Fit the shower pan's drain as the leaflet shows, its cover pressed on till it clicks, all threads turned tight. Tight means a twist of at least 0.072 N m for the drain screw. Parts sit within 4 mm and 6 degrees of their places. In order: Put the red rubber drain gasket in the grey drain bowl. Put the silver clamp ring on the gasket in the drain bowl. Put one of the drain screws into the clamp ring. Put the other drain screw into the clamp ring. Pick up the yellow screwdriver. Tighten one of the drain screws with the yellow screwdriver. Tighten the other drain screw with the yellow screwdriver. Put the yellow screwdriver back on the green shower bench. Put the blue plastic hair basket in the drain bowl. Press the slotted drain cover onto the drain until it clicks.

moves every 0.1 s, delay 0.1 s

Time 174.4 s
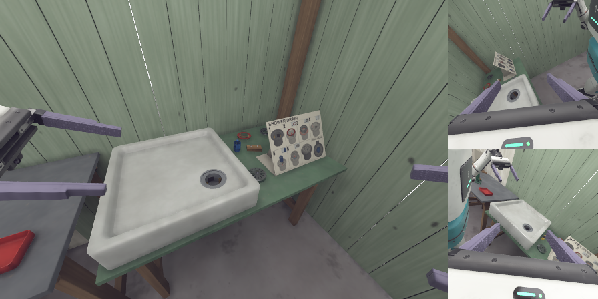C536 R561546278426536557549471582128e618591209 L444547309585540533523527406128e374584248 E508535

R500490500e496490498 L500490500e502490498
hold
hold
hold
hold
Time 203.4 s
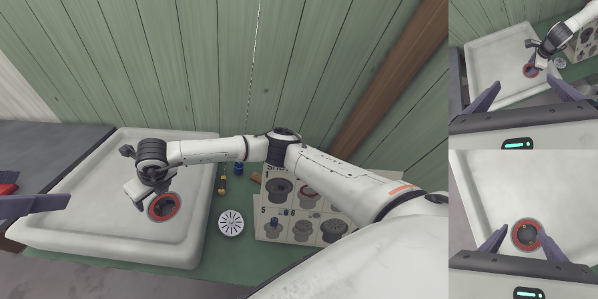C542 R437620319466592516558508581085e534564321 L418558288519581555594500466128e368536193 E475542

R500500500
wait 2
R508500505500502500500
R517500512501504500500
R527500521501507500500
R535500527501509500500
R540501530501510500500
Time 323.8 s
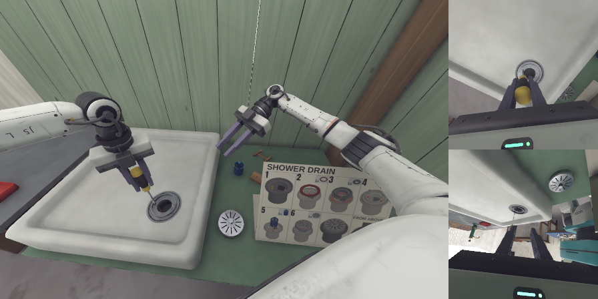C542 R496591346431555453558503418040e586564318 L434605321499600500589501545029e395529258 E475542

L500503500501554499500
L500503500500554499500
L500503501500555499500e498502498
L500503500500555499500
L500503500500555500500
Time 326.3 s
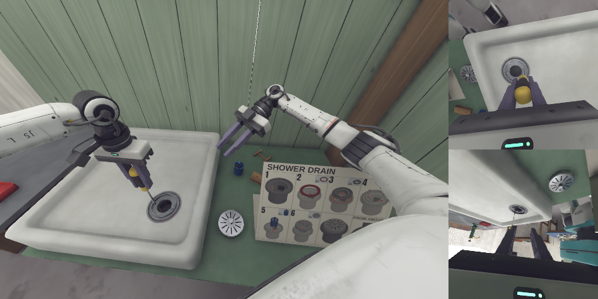C542 R496591346431555453558502418040e586564318 L433604321500600500400500505029e393534257 E475542

L500499500500451500500
L500500499500450500500
L500500499500450500500
L500500500500450500500
L501500500500450500500
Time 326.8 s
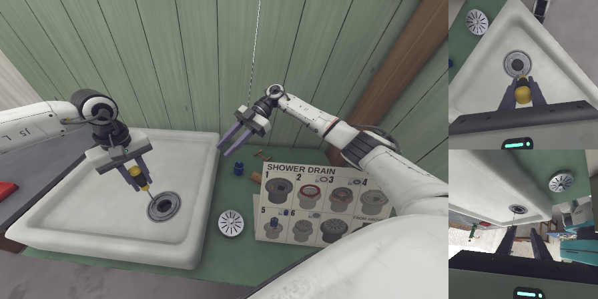C542 R496591346431555453558502418040e586564318 L433604321500600500437500423029e393532257 E475542

L500500500500450500500
L500499499500450500500
L500499499501450500500
L500500500501450500500e500494499
L500500500500450499500
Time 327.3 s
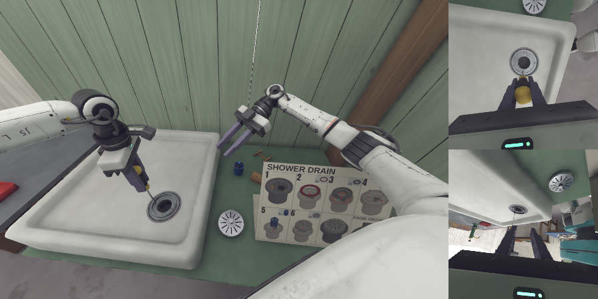C542 R496591346431555453558502418040e586564318 L433604321499600500536501407029e394530257 E475542

L501500500500450499500
L500500500500450500500
L501500500500450500500
L501499501500450500500
L500499501500450500500
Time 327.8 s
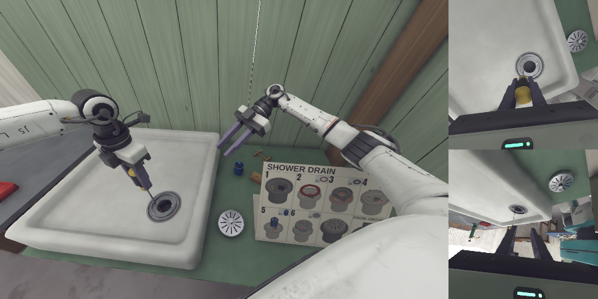C542 R496591346431555453558502418040e586564318 L434604321500600500594500467029e394529257 E475542

L500500500500450500500
L500500500500450500500e501492499
L500500500500450500500
L500499500500450500500
L500500501500450500500
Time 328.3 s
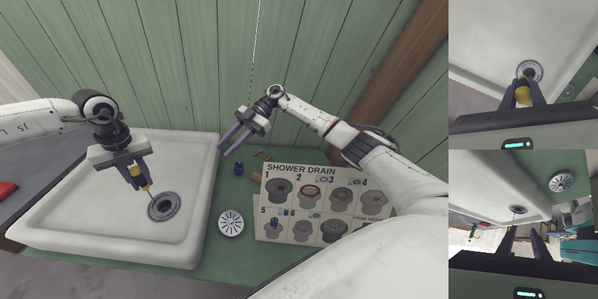C542 R496591346431555453558503418040e586564318 L434604321500600500581500559029e395527257 E475542

L500500501500450500500
L500501500500452500500
L500504500500463500500
L500507500500480500500
L500506500500510500500
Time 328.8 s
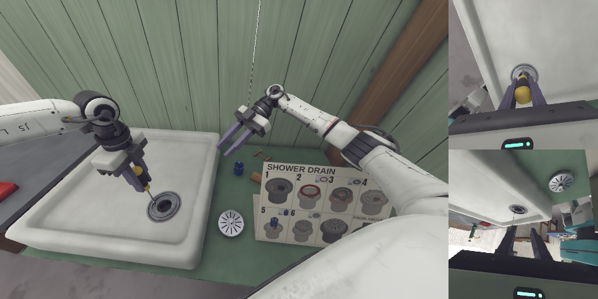C542 R496591346431555453558502418040e586564318 L433605321500600500511500599029e395526258 E475542

L501503500500536500500
L500503500500548500500
L500503500500551500500
L500503500501551500500
L500503500501551500500
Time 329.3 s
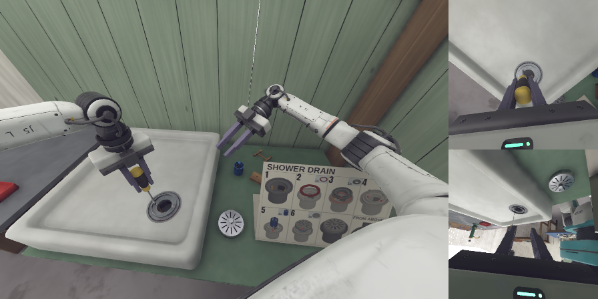C542 R496591346431555453558503418040e586564318 L434605321500600500575501567029e395528258 E475542

L500503500500552500500
L500503500500552500500e498501498
L500503500501552499500
L500503500500553499500
L500503501500553500500
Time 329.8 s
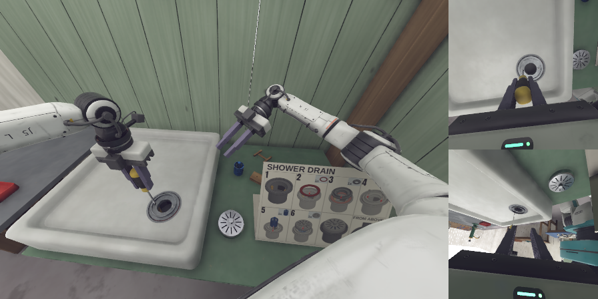C542 R496591346431555453558503418040e586564318 L433606321499600500598500479029e394529258 E475542

L500503500500553500500
L500503500501553499500
L500503500501554499500
L500503501500555499500
L500503501500555500500
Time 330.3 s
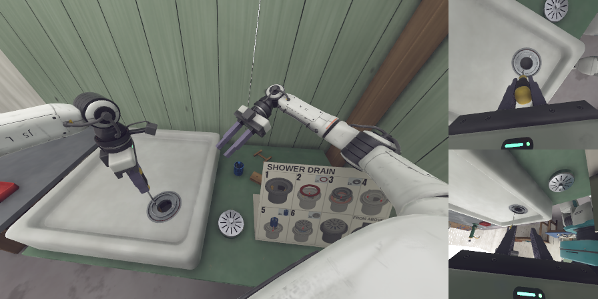C542 R496591346431555453558503418040e586564318 L433606321499600500541500409029e394531257 E475542

L501503501500555500500
L501503500500552499500e499500499
L501503500500534499500
L501503500500516500500
hold
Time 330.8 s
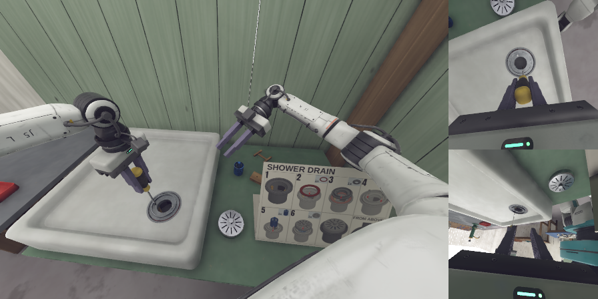C542 R496591346431555453558503418040e586564318 L433606321499600500471500404029e394532258 E475542

hold
L500500499501498499500
L500496499501490499500
L501490500500484499500
L501488500500480500500
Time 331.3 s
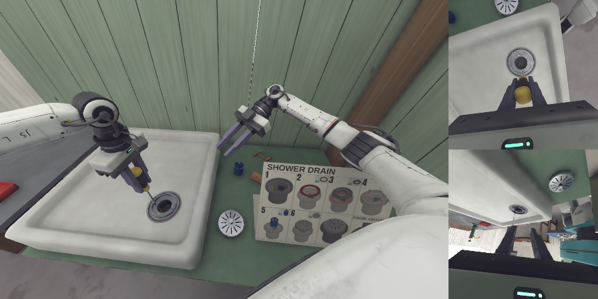C542 R496591346431555453558502418040e586564318 L433604321500600501480501402029e393531257 E475542

L501492500500470500500
L500497500500461500500
L500500500500457500500
L500500500500456500500
L500500500500456500500
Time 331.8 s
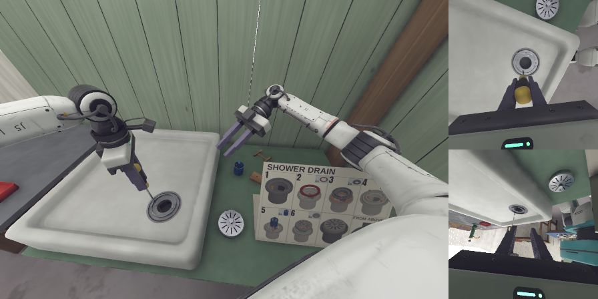C542 R496591346431555453558502418040e586564318 L434602321500600500545500411029e394529257 E475542

L500500500500456500500
L500500500500456500500
L500500500501456500500
L500500500501456500500e501494500
L501498500500459499500
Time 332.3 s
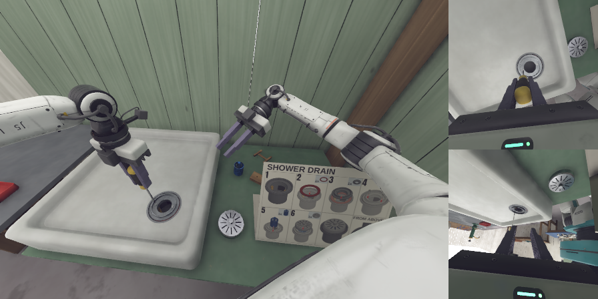C542 R496591346431555453558502418040e586564318 L434602321499600500597501475029e394528257 E475542

L503491501500475499500
L506485502501490498500
L518485506502494495500
L531489510504492491500
L540492512505490489500
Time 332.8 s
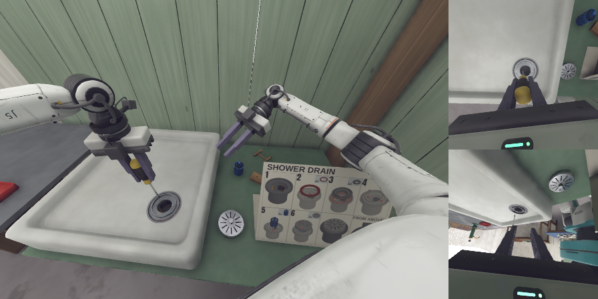C542 R496591346431555453558502418040e586564318 L439596323506600503599494511029e395525257 E475542

L543493513505489489500
L543493514505489488500
L543493513506489487500
L543492513506489487500
L542492514506490488500e507502506
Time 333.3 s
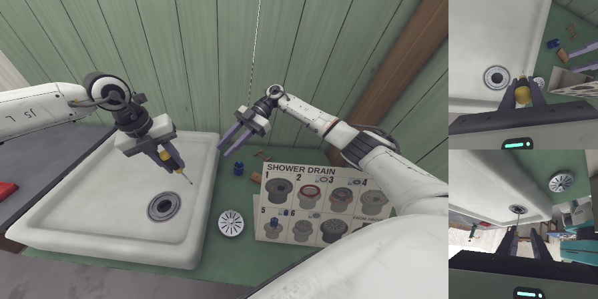C542 R496591346431555453558502418040e586564318 L463592330526595516591470530029e398527260 E475542

L540493514505490489500e508501506
L535494512505491490500e507501505
L526495509504493492500
L516496506503495495500
L508498502
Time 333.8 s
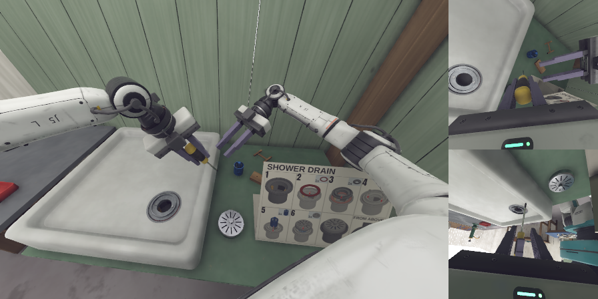C542 R496591346431555453558502418040e586564318 L481589336538588530578452540029e402528263 E475542

L503500500500500499500
hold
hold
hold
R495504496
R488509492
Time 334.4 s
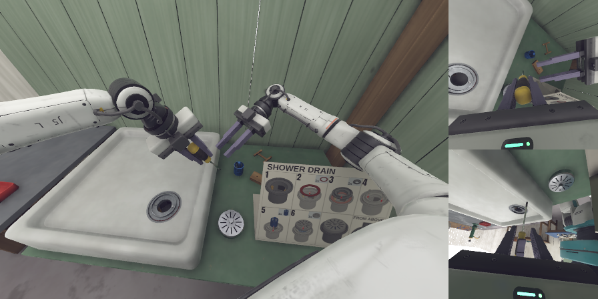C542 R496591346431555453558502418040e586564318 L483589337539587530577451541029e403528264 E475542

R482514487
R479516485500500501484
R483513488
R489509492
R494505496
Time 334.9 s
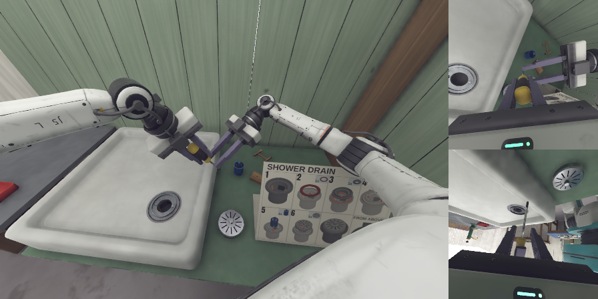C542 R487598340431554453558503418040e584568317 L483589337539587530577451541029e403528264 E475542

hold
hold
R501499500500500500476
hold
R500500500
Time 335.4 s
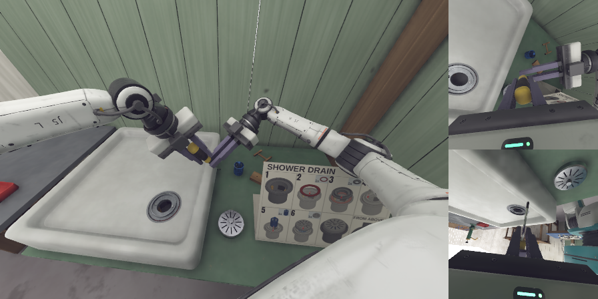C542 R485599339430554453558503418005e584568317 L483589337539587530577451541029e403528264 E475542

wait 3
L500499500500500500529
hold
hold
R500500500
hold
hold
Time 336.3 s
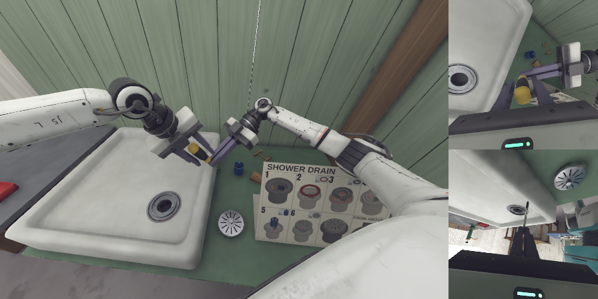C542 R485599339431554453558503418005e584568317 L483588337539587530577451541057e403528264 E475542

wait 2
L498497499
L495490496
L491480493
L486470489
L483462486
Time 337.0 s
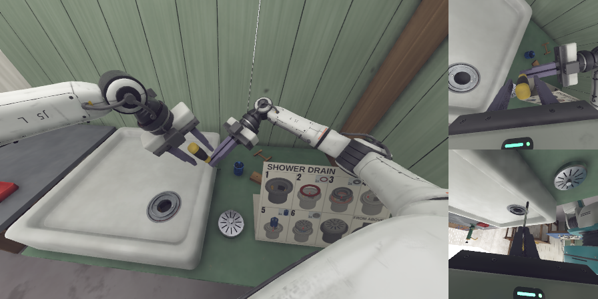C542 R485599339430554453558503418005e584568317 L481584335539587531577451541058e401526262 E475542

L481459485
R501500501501499499500 L480460487501501501500
R502501504503497498500 L478464491503503504500
R503501508506495496500 L479471494504504506500
R504502512509493494500 L484479497504503505500
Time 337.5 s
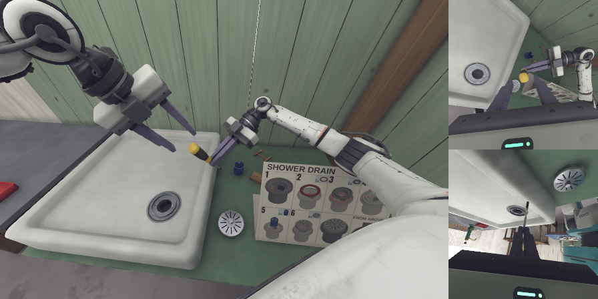C542 R486599340432556452559504420005e583568317 L470562328538587532579452538058e394517253 E475542

R505503514511491493500 L490489499502502503500
R506503515512490492500 L496496500
R507504516512490492500
R507506517512489492500
R506509517512489492500
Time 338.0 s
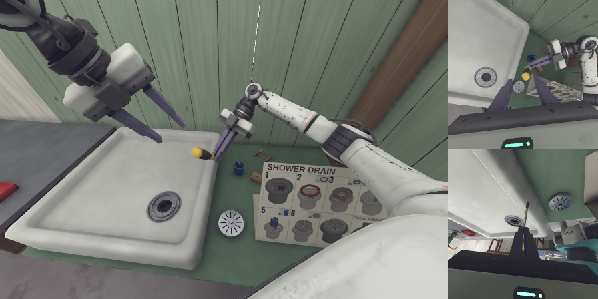C542 R489601347449574455573510433005e574561323 L465556327534588534583455534058e392514250 E475542

R506513517513490492500
R507518518513490492500
R507522518512490492500
R506527517512490493500
R506531518513489493500
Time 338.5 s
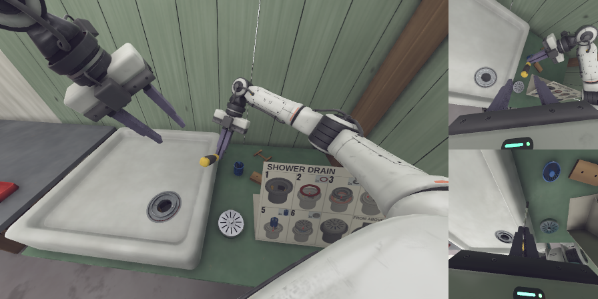C542 R493610357470589466587511452005e564556326 L465556327534588534583455534058e392514250 E475542

R507535519513490492500
R506539518512490492500
R506542518512490492500
R506542519513490492500
R506542518512490493500
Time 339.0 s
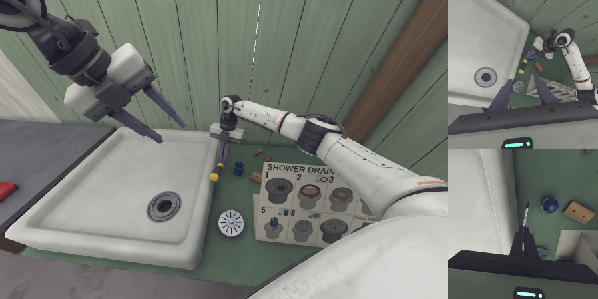C542 R496630367489598484596506473005e557559325 L465556327534588534583455534058e392514250 E475542

R505542515511491494500
R503539511508494496500
R501534505
R501526502501499500500
R500516500
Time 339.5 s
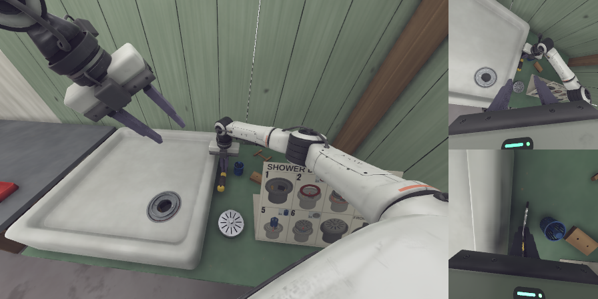C542 R498652374500600499599500487005e550567323 L465556327534588534583455534058e392514250 E475542

R500508500
hold
hold
hold
R501500499 L501495505501500500500
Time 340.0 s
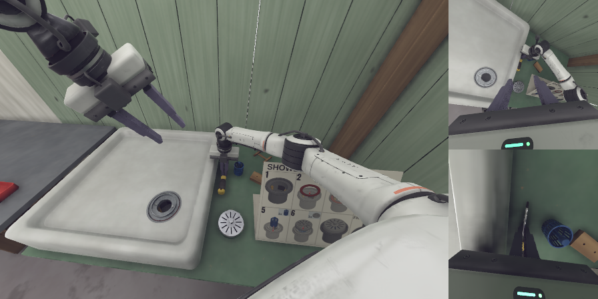C542 R498657374500600500599500487005e548569322 L465556327534587534583455534058e392514250 E475542

R501500499500500500523 L502489510501500501500
L503482515501501502500
R501499500 L503479517502502502500
R500492500 L503482515
R500483500501500500520 L502488510501500501500
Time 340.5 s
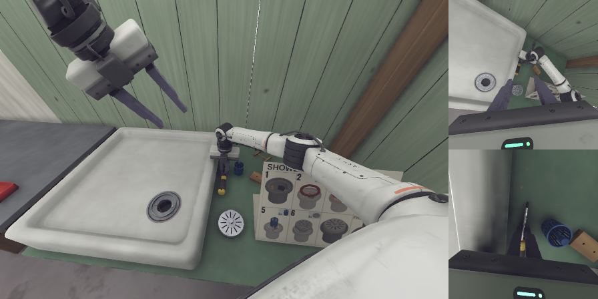C542 R499656374500600500599500487022e549569322 L466548334533587535584456531058e398511254 E475542

R504474500503498500500 L501493505
R511469500505496500506
R516471501509493500500
R520477500512491500506
R522479500513490500500
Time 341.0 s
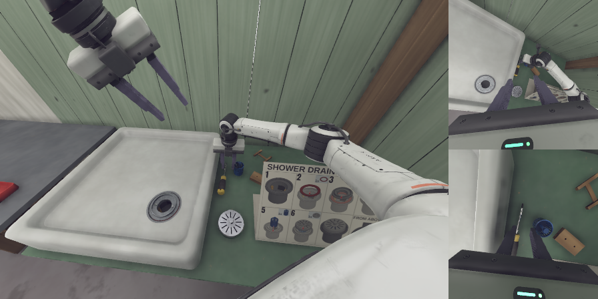C542 R504642374500599512600501496043e563563324 L467546336532587536584456531058e401509255 E475542

R522478500513490500505
R520480499512491500500
R517482499510492500500
R513487500508493500500
R508491500505495500500
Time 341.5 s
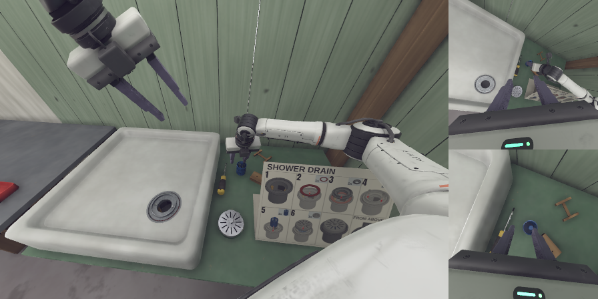C542 R515631374495594534599500513048e584558320 L467546336532587536584456531058e400509255 E475542

R504496499502498500500
R501499500501500500503
R500500500500500500500
hold
hold
